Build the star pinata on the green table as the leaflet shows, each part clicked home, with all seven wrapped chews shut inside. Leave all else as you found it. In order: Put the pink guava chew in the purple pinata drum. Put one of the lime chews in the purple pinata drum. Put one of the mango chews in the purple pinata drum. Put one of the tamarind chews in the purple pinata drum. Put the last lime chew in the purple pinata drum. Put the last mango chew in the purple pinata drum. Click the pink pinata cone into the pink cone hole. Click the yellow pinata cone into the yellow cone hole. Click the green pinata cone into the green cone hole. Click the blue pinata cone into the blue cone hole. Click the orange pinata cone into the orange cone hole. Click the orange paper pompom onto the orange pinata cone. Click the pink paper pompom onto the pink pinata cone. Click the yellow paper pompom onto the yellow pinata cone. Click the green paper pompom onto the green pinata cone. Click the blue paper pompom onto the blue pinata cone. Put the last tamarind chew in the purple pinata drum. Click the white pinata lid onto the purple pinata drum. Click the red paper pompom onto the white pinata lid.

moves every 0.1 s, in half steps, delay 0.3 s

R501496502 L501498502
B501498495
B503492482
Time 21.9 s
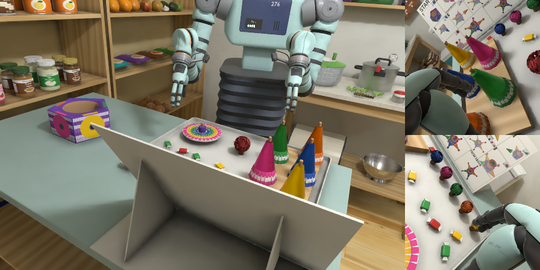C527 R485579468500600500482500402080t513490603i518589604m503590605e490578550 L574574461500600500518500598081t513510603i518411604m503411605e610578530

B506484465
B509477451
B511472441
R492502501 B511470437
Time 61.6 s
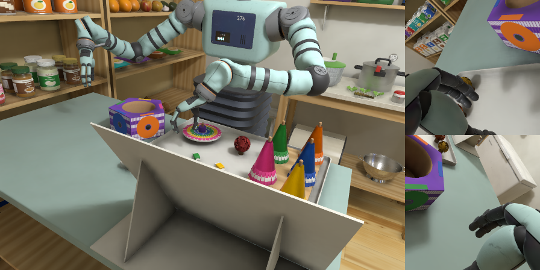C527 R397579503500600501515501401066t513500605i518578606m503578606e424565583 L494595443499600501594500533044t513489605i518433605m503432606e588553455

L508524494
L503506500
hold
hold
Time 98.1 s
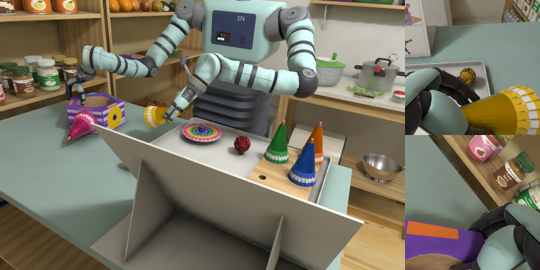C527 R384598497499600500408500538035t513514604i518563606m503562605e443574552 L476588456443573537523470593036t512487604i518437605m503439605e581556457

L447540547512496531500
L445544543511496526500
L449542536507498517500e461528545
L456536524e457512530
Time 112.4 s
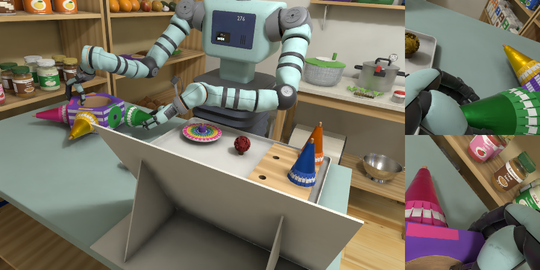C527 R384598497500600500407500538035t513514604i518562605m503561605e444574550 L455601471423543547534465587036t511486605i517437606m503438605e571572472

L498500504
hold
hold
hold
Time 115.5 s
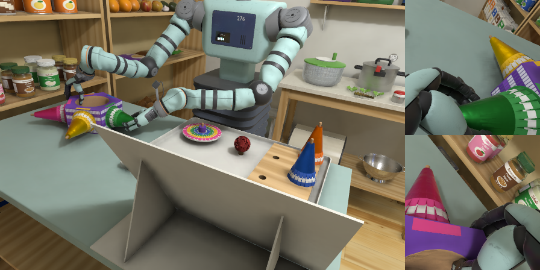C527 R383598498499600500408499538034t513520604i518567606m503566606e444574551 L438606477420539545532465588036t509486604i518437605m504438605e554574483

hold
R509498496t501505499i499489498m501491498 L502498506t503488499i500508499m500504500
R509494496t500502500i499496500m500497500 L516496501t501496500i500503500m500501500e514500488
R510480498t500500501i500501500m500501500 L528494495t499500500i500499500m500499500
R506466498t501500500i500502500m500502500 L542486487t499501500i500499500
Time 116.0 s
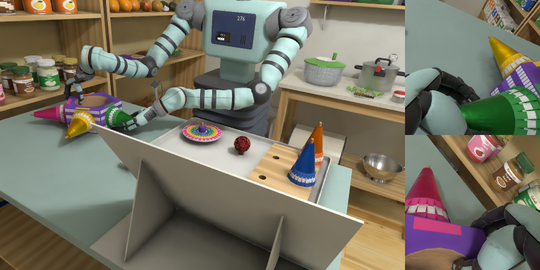C527 R383598498499600501408499538034t513520604i518567606m503567606e443574551 L438606477420539545532465588036t509487604i518438605m504439604e554573483

R505452497500496500500t501500499i500503500m500503500 L561472479499500498500t499502500i500498500m500498500
R504450492500488500500t500499499i500503500m500503500 L575462472497502495500t501506500i500493500m500493500
R502468486500480500500t500493500i500506500m500505500 L585460465495502486500t502510500i500488500m500488500e570478446
R499486481500472500500t500486500i500510499m500509499 L589464460493502476500t503511500i500487500m500486500e565462440
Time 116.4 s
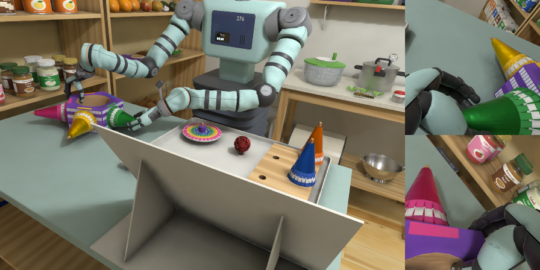C527 R384595497500600500408500538038t512517605i518568606m503568606e444574549 L443604476420539545532465588037t509487604i518437605m504438605e560575480

R498496477500466500500t500485501i499510500m500509499 L591466456489502471500e560450439
R497498475500462500500t500489500i499505500m500505499 L590468454489502466500
R500496476498462501500i499500500 L590470454489502464500
R503496476497464500500e473488521 L592470453488502465500
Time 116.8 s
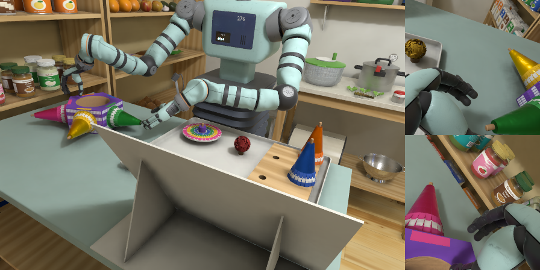C527 R384589494500600500403500524050t513512604i518575606m503574606e442572549 L461597468424549543529466589057t511496604i518426606m504427605e575571470

R506496477499464498500i500498500 L593468452488502465500
R508498477499462498500 L592468453489502464500
R511498478498462501500 L590470454489500464500
R509496479498464501500 L589472452488500462500
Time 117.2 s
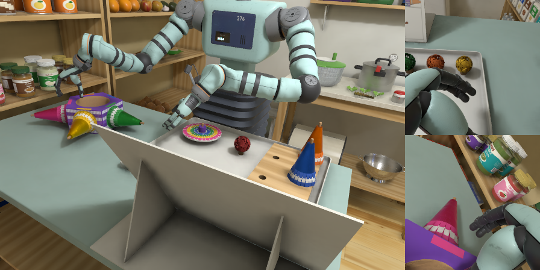C527 R383589488500600500400500496065t513501604i517579605m503579605e437570553 L481592457440570538521468592066t512500604i518422605m504422605e587559459

R509498479499464498500 L590470451488502462500
R511498478499462498500 L590470454489502464500
R515498480499462498500 L590470454488500465500
R516498484498464501500 L590472451486500463500
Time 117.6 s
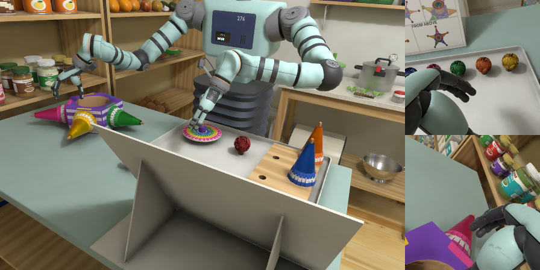C527 R385589483499600500405499468065t513501604i518578606m503579605e433568557 L501586446461587531513472595066t512500604i518422605m504422605e597546453

R517500486498466501500 L590472451488502462500
R516498489499466498500 L589470452489500464500
R513498491499470498500 L590472454489500464500
R513498491499476498500 L590474454488500462500
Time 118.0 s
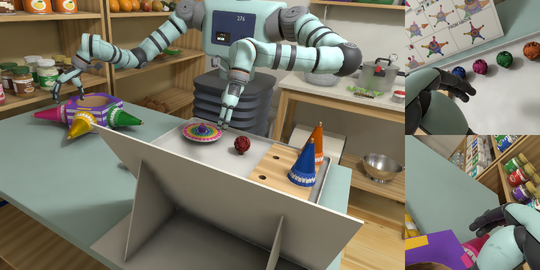C527 R388589478499600500418500443065t513501604i518578606m503579605e431567559 L521581435485596522507479597066t512500604i518422605m504422605e605533450

R510498493500482500500 L590472454486500463500
R507498495500486500500 L592472453488500465500
L590474454489500464500
L588478455489500464500
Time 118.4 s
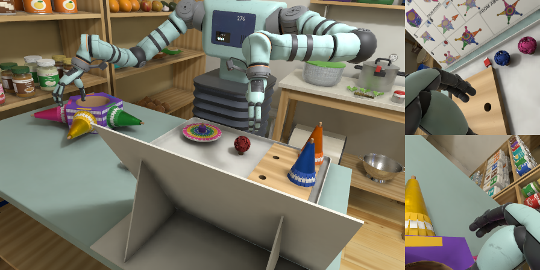C527 R391590475500600500433500426065t513501604i518578606m503579605e429566560 L542576425511598514502486599066t512500604i518422605m504422605e612524451

L584488456489500466500
L576502462489500471500
L551522479492500481500
L523536494
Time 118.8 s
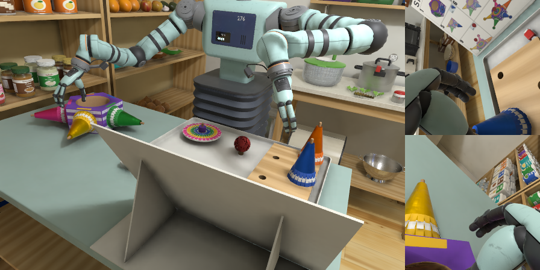C527 R392590474500600500438500422065t513501604i518578606m503579605e429565560 L562571414537593505500494600066t512500604i518422605m504422605e618518453

L507526500
hold
hold
hold
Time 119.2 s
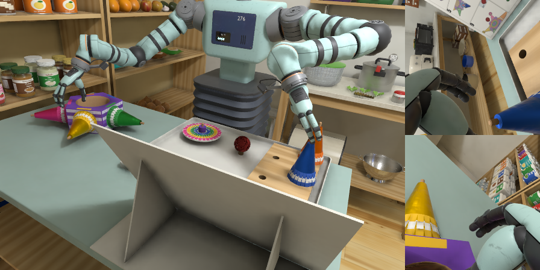C527 R392590474500600500438500422065t513501604i518578606m503579605e429565560 L574575408549587500500500600066t512500604i518422605m504422605e622520455

hold
hold
R498508501500496500500t500506500i500496500m500495500 L504510502t500493500i499505500m500505500
R494520502 L507524503
R495526503500498500500t500506500i500496500m500495500 L508532504t500493500m500505500
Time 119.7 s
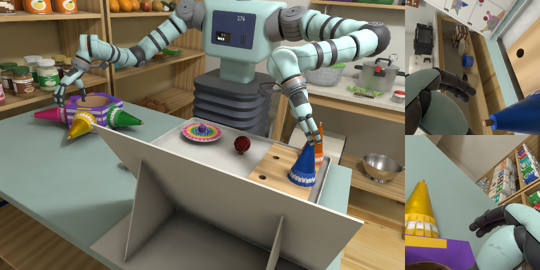C527 R392590474500600500437500422065t513501604i518578606m503579605e429565560 L574576408549587500500500600066t512500604i518422605m504422605e622520455

R498528504498498501500t500505500i500496500m500495500 L508536504499500498500t500494500i500504500m500505500
R500524503t500505500i500496500m500495500 L508538504t500494500i500504500m500505500
R500516503t500505500i500496500m500495500 L508536504500502500500t500495500i500504500m500505500
R501508502t500505500i500496500m500495500 L507532503t500496500i500504500m500505500
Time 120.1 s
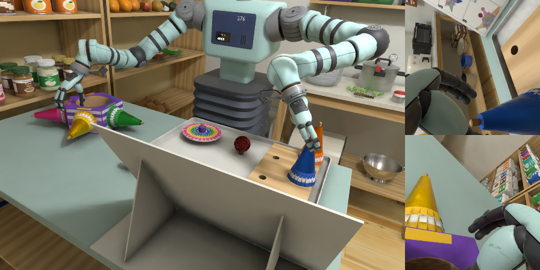C527 R391595474500600500439500421054t513507604i517574606m503573605e429566561 L575582408550587500500500600054t512493604i517427605m504427605e622523455

Rt500504500i500495500m500495500 L504526502500500500500t500496500i500505500m500505500
Rt500504500i500496500m500495500 L501520502t500496500i500505500m500505500
Rt500504500i500495500m500495500 L500514503i500505500m500505500
Rt500499500i500495500m501500500 L500506503t500501500i500505500m500504500
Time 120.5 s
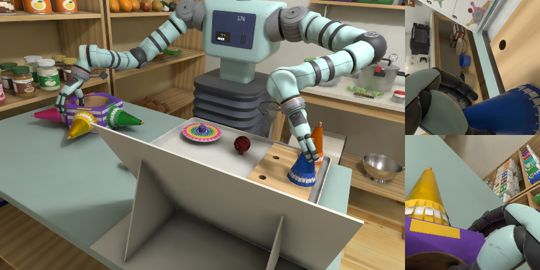C527 R390598474500600500440500420043t513512604i517569606m503567605e430567561 L576591408550587500500500600042t513487604i517432605m504433605e622527456

Ri500494500 Li500501500m500499500
Rt500502500i500499500m500498500 Lt501496500i500503500m499500500
Rt500507499i500497499m500496499 L502500503t502491499i500503499
Rt500505499i500498499m500497499 Li500504499m500502499
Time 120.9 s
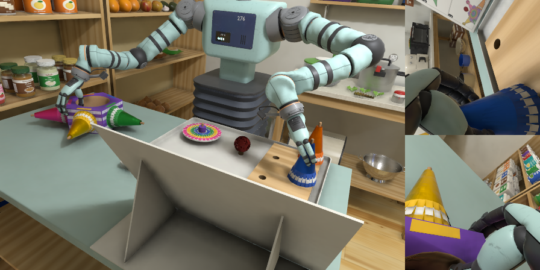C527 R390598474500600500440499420038t513513604i517564606m504565606e430567561 L576593408550587500500500600038t512487604i517436606m504438605e621529456

Rt500505499i500497499 Li500505499
Rt500505500
Rm500497500 Lm500502500
R500496503 L501496502
R496496505500508500500 L501488502
R492496510500518500500 L501478502
R489496515500526500500 L501464502
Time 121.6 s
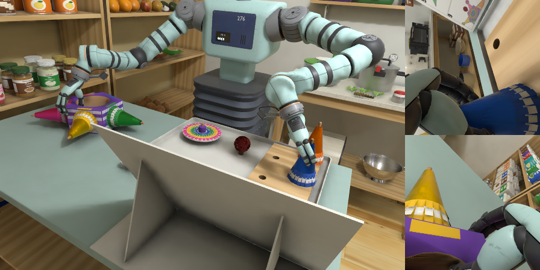C527 R390598474500600500440500420036t513514604i518562605m504564605e430567561 L576594409550587500500500600037t512485604i517436605m503437605e621529456

R485496518500534500500 L498454504
R485496520500538500500t502506499i500497500 L485448510501500504500
R486496522500538500500t503507499i499496500m500497499 L469450519504500509500
R487496524500538500500 L447460530507500517500
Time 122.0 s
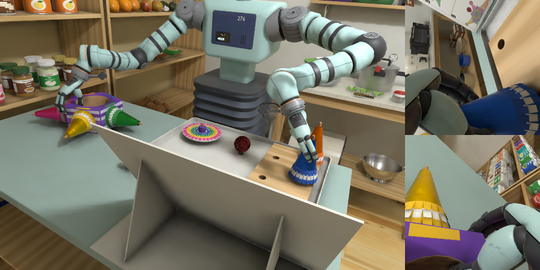C527 R389598476500600500430500428036t512514605i518562605m504564606e431568561 L576590408550587500500500600036t513485604i517436605m503437605e622527456

R489496522501538502500t503507499 L427470539509500523500
R492498523501538502500e508504490 L419474545510500528500t500493500
R493498525500538500500 L416474547511498529500
R494496526500538500500 L416476547511498529500
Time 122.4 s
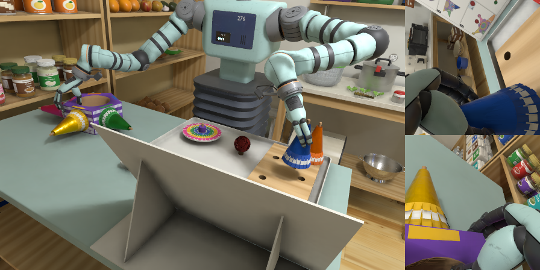C527 R385598480501600500413500451036t512514604i518562605m503564605e433570560 L569580412543590502501497600036t513485604i517436605m503437605e621523455

R495496528501538502500 L416478547510500528500
R498498528501538502500 L416484547510500528500
R501498526500538500500 L416488547511500529500
R503498525500538500500 L416490547511500529500
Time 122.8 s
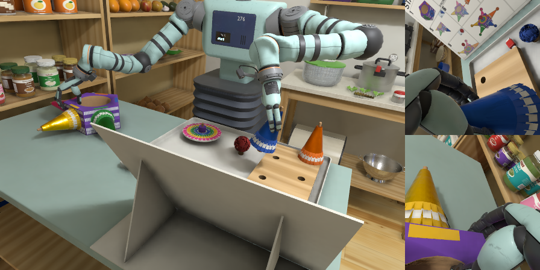C527 R383598485500600500403500478036t512514604i518562606m503564605e436571558 L550575422524597509501490599036t513485605i517436605m503437605e614522452

R504498527501538502500 L416494547511500529500
R507498527503538500500 L414496548511500529500
R507498527502538499500 L414498548510500528500
R507498520500532500500 L416500547510500528500
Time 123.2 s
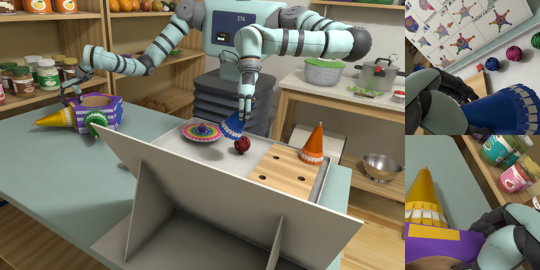C527 R383598491500600499400500507036t512514604i518562606m503564605e440574555 L530573433503599517504483598036t512485605i517436605m503437605e605524449

R506498515501522502500 L416502547509500530500
L416508547510500532500t499493499
R503498505502504499500 L418516547511500534500
L423524544511500534500
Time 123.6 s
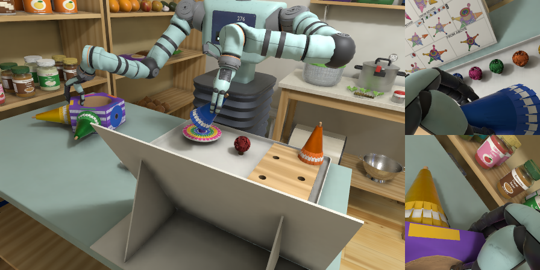C527 R384598496500600499406500533036t512514604i518562606m503564605e445575550 L510573443483595525508477597036t512485605i517436605m503437605e595529448

L430534539512498535500
L435540536511498536500
L441546534511500536500
L442548533510500535500
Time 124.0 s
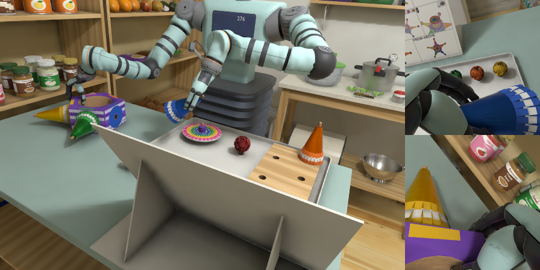C527 R384598497500600500407500538036t512514604i518562606m503564605e446575549 L491576453461586533515471595036t511485605i517436605m503437605e585540450

L442550533510498535500
Rt503507499 L442550533511498536500t502493499
L441550531511500536500
L440552532510500532500
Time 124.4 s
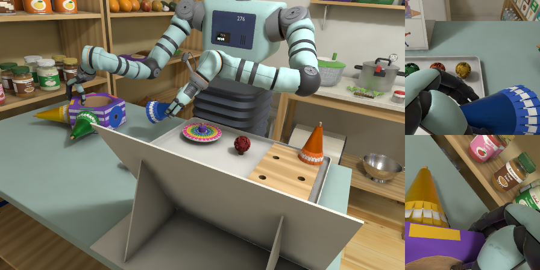C527 R384598497500600500407500537036t512514604i518562606m503564605e446575549 L476586461441570540522467592036t511485605i517436605m503437605e581556457

L441552531508498526500
L447548525504498517500
L455540519
L464526515
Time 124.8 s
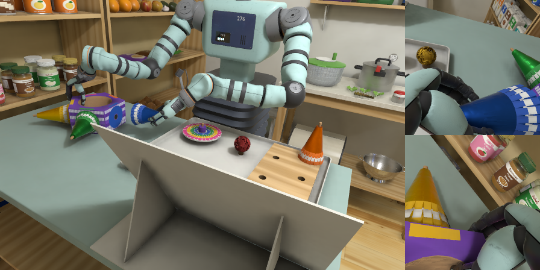C527 R384598497500600500407500537036t512514604i518562606m503564605e446575549 L462596469426549545531465589036t512485605i517435605m503437605e576570468

L475514513
L487504506
hold
hold
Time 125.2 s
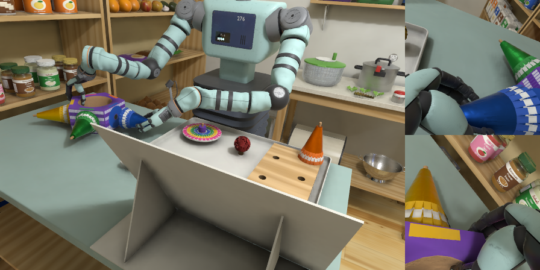C527 R384598497500600500407500537036t512514604i518562606m503564605e446575549 L451604473422543546533465588036t512485605i517435605m503437605e567575476

hold
L503498500
hold
L504500499
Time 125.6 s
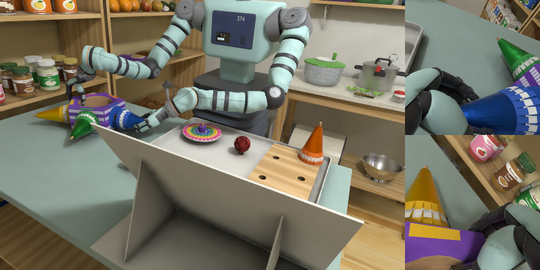C527 R384598497500600500407500537036t512514604i518562606m503564605e446575549 L449605474422543546533466588036t512485605i517435605m503437605e565575477

hold
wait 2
L497496507
L494496509500500503500
L494496509
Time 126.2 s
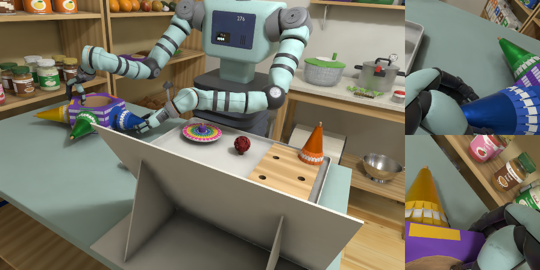C527 R384598497500600500407500537036t512514604i518562606m503564605e446575549 L449606474422543546533466588036t512485605i517435605m503437605e565575477

L494496509501500502500e492494499
L495496506
L495496503
L495498503
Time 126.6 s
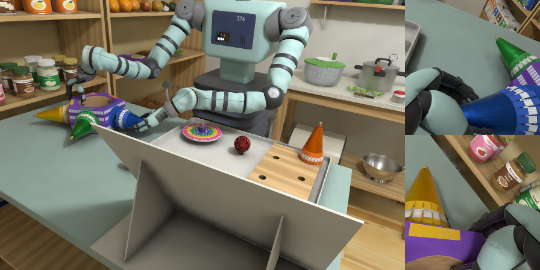C527 R384598497500600500407500537036t512514604i518562606m503564605e446575549 L448606475422542546533466588036t512485605i517435605m503437605e564575478

Rt504507499 L493498505
L492496506
L493496505
L497496502
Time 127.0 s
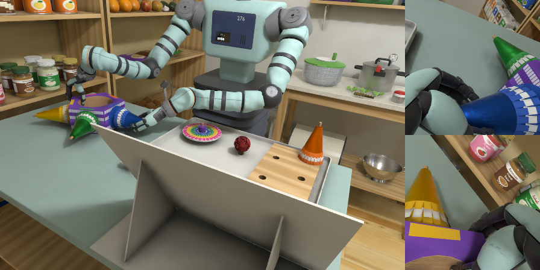C527 R384598497500600500407500537036t512514604i518562606m503564605e446575549 L446606476422542546533466588036t512485605i517435605m503437605e562575478

hold
hold
Rt503509499i499495499 L493498505t500491499i500506500
Rt503514498i499491498m501495499 L486498508t500487497i500509499m500504499
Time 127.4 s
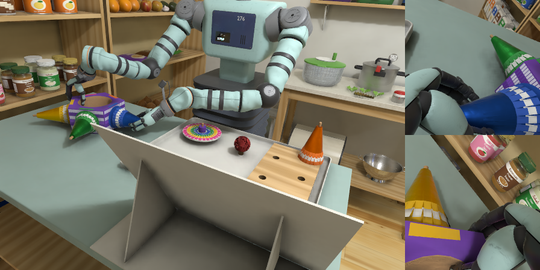C527 R384598497500600500407500537036t513514604i518562606m503563605e446575549 L445605477422542546533466588036t512485605i517435605m503437605e561574479

Rt503515498 L483496507t501485497i500510499
L481496508t501485497i500511498m501506499
L482496510
Ri499488498m500492498 L481496511
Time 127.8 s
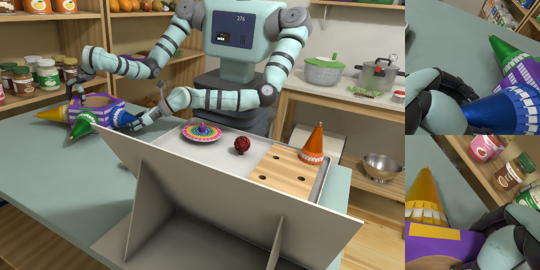C527 R384598497500600500407500537035t513515604i517562605m504563605e446575549 L442606477422542546533466588036t512484604i518435606m503437605e559574480

Rt503510498i499488498 L481496511
L482496513
hold
hold
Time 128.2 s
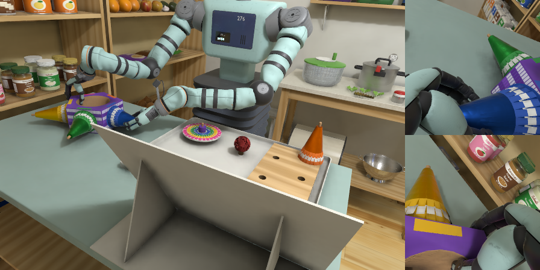C527 R384598498500600501407499538034t513520604i518567606m503568606e446575549 L439606478422542545533466588036t510485604i518436605m503438605e555573481

hold
Rt501503499i499492499m501494499 L502496506t502492499i500505499m500503499
R509494496t500499500i500499500m500499500 L514496502t500499500i500500501m500501500
R508480497i500501500m500501500 L527494496t500501500i500499500m500499500
R506466498t500499500i500502500m500502500e494492492 L539488490t499502500i500499500m500498500
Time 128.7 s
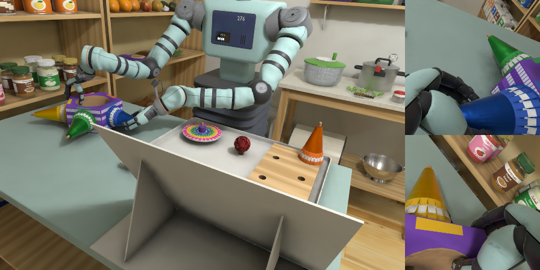C527 R383598498499600501407499538034t513521604i518568606m503569606e446575549 L438606478422543545532466588036t510485604i517436605m503438605e554573482

R505452497500496500500t501499500i500503500m500503500 L556474483t499502500i500498500m500497500e553500468
R504450492500488500500t501498500i500503500m500503500 L571464479499502498500t501507500i500493500m500492500e565492457
R502466486500478500500t500488501i500508500m500508500 L583462476496502488500t502511500i500488500m500487500e569484456
R501486480500470500500t499484500i500511499m500510499 L592464475493500480500t502511500i500489500m500488500e570476453
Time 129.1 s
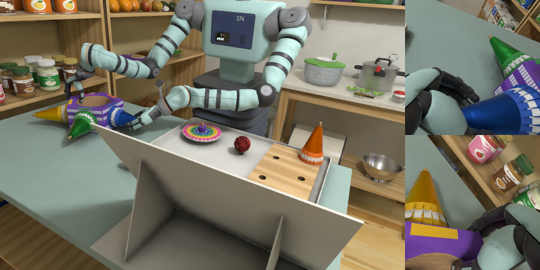C527 R384595497500600500407500537038t513518604i518569606m503570606e446574548 L443605477422542545533466588038t510486604i517435605m503437605e560575480

R498496477498466501500t499486500i500507499m500506499 L595468475492502474500
R500498476498464501500i500501500m500501500 L595470475491502470500
R502496474500462500500m500498500 L595470475489502466500t501501500
R503496476500462500500 L596472477489502466500
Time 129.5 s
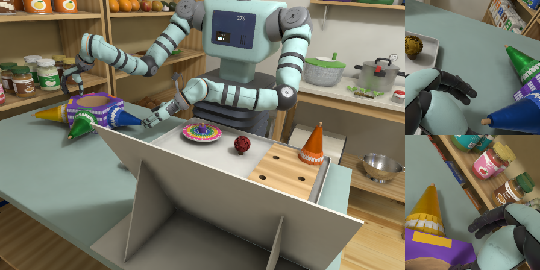C527 R384589494500600500403500523056t513509605i518577606m503578606e443572549 L461597471425550544530466589059t512496604i518424606m503425605e575572471

R506498477499464498500t500499500 L596472477489502466500e550444460
R508498477499464498500 L596472477489502466500e550438463
R511496478497462500500 L598472476489502466500e549438468
R511496478498462501500 L595472475489500466500e548438474
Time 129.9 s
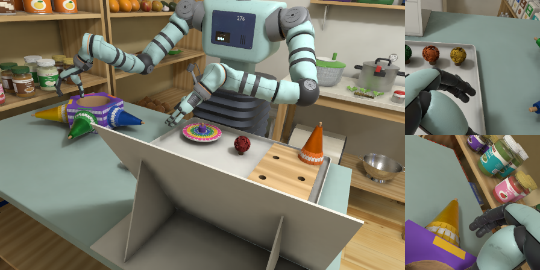C527 R384589488499600501400500494065t512501604i518578606m503579605e438571552 L482592465439569539522468592065t512500604i518422606m503422605e588564462

R511498478500462500500 L593472476489500466500
R512496479499462498500 L596472477489502466500
R515498482497464500500 L596474477490500465500
R516498484497464500500 L595474475490500465500
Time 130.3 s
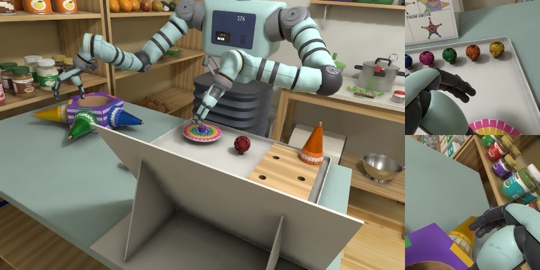C527 R386589482499600500406500467065t512500604i518578606m503578605e435569556 L503587460458585532515471595065t513499604i518422606m503422605e599551455

R515500487500464500500 L595474475489500466500
R515500490500466500500 L595474475489500466500
R514498492499470498500 L595474475489500466500
R513498494499476498500 L594474478489500466500
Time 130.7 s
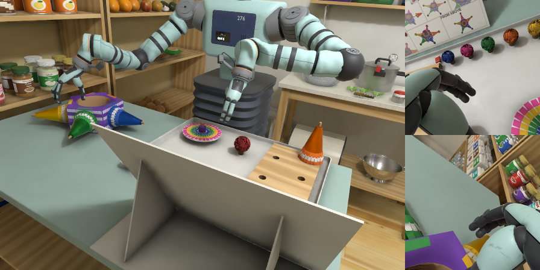C527 R389589478500600500419500442065t512500604i518578606m503578605e432568558 L525582454480595525509477597065t513499604i518422606m503422605e610537453

R510500493500482500500 L596474477490500465500
R507498495500486500500 L595474475490500465500
R504496499 L595476475489500466500
R503496500497498500500 L595474475489500466500
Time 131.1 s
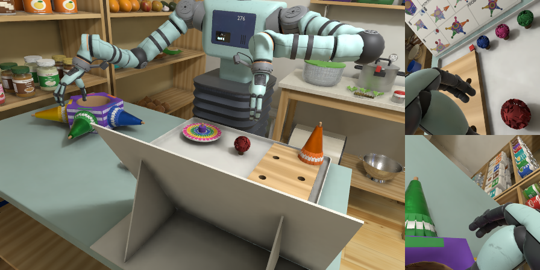C527 R392589475500600500434500425065t512500604i518578606m503578605e431567560 L546577448503599516504484599065t513499604i518422606m503422605e620524455

L596474477489500466500
R500498503500500500500 L594478478489500466500
L588492480490500468500
L578508482490500472500
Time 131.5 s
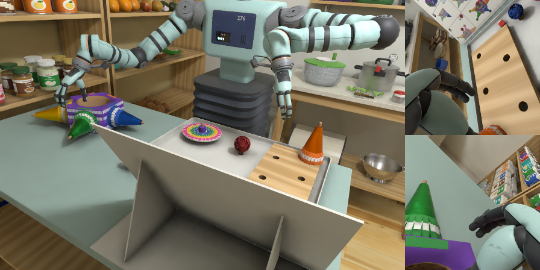C527 R393590474500600500439500421065t512500604i518578606m503578605e430567560 L567572442526596508501491600065t513499604i518422606m503422605e630514460

R501496502 L551526489494500485500
L524534496498500494500
L508524501
hold
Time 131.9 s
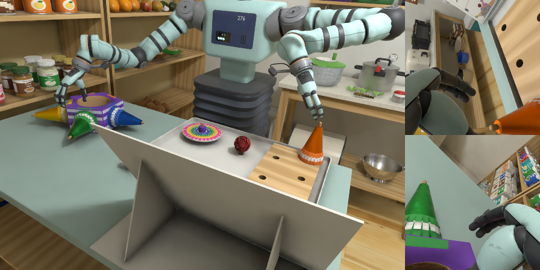C527 R392590475500600500439500421065t512500604i518578606m503578605e430567560 L587571437547588501501499600065t513499604i518422606m503422605e638509467

hold
hold
hold
hold
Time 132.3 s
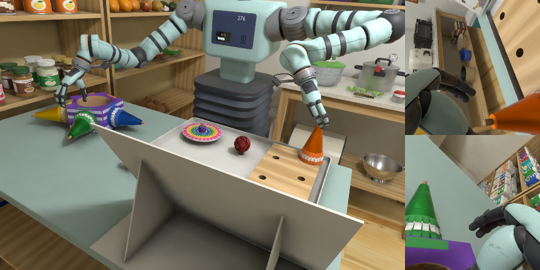C527 R393590474500600500439500421065t512500604i518578606m503578605e430567560 L590576436550587500501499600065t513499604i518422606m503422605e639512467

R500498503 L498496501
hold
L500496503
hold
hold
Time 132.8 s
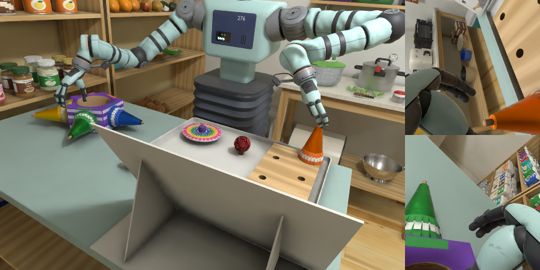C527 R392590475500600500439500421065t512500604i518578606m503578605e430567560 L590576436549587500501499600065t513499604i518422606m503422605e638512467

R496510505t500503500i500498500m500497500 L504510502t500497500i500501500m500503500
R492522506t500505500i500496500m500495500 L507524503499500498500t500494500i500504500m500505500
R493526505t500505500 L507532503m500505500
R495526503t500505500i500496500m500495500 L510538503t500495500i500504500m500505500
R500522503t500505500i500496500m500495500 L510538503t500495500i500504500m500505500
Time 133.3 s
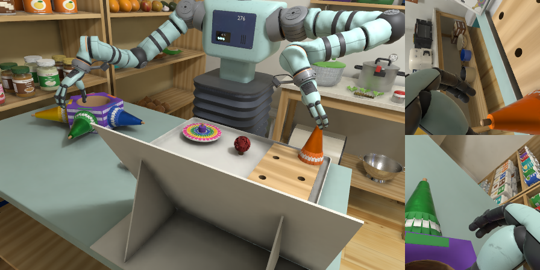C527 R392592475500600500439500420062t512502604i518577606m503577605e430567560 L590578436550587500500500600063t513498604i518422606m503423605e638512467

R501516502t500505500i500496500m500495500 L510536503t500495500m500505500
R500508503t500504500i500496500m500495500 L507532503t500495500i500504500m500505500
R500500503t500504500i500496500m500495500 L502528503t500496500i500504500m500505500
Rt500504500i500495500m500495500 L500522503t500496500i500504500m500505500
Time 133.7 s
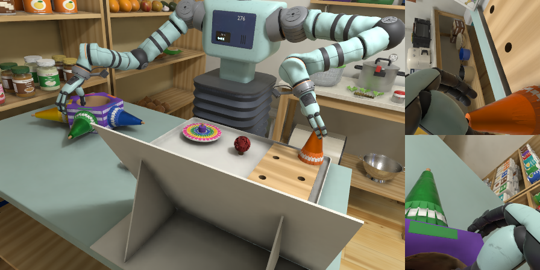C527 R391598475500600500439500421051t513508604i518572606m503570605e431568561 L592587436550586500500500600050t513492604i517428606m503430605e638517467

Rt500504500i500495500m500495500 L500514503t500496500i500504500m500505500
Rt500504500i500495500m500499500 L501506502t500496500i500505500m500505500
Rt500504500i500494500 Lt500501500i500505500m500502500
Rt500499500i500497500 Li500503500m500499500
